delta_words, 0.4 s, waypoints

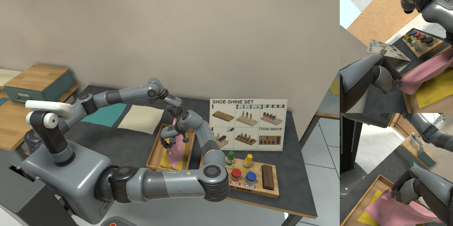R -38 839 707, -3 100 1, -97 -3 26, 0, tips 17 38 123, 24 54 125, 6 52 124, -14 43 56. L 12 804 899, 10 99 -3, -98 10 19, 0, tips 17 -33 123, 23 -47 124, 6 -44 123, -14 -43 56. Base. Camera 994, -2 66 75, 100 3 0

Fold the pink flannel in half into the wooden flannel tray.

R left 17 down 23 away 5t504530485i499482492m500487493r500499500 L left 18 down 23 away 4 cw 2 tipleft 2t504469487i499515493m500511493r500500500 B500500500
